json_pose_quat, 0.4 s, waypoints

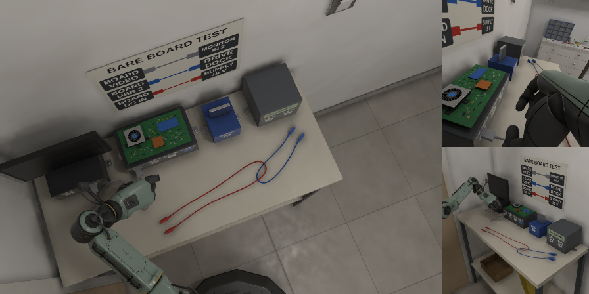R 649 157 118, 44 -5 -90, 3 -100 7, 18, tips 22 31 129, 23 82 131, 8 53 89, -13 49 79. Camera 354 -27 1418, 25 -7 -97, -28 -96 0
{"arm": {"position": [0.649, 0.157, 0.118], "rotation": [0.032, 0.974, 0.022, 0.224], "gripper": 0.018, "thumb": [0.022, 0.031, 0.129], "index": [0.023, 0.082, 0.131], "middle": [0.008, 0.053, 0.089], "ring": [-0.013, 0.049, 0.079]}}

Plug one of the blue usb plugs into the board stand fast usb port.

{"arm": {"gripper": 0.077, "thumb": [0.020, -0.012, 0.148], "index": [0.019, 0.122, 0.150], "middle": [0.008, 0.053, 0.088]}}
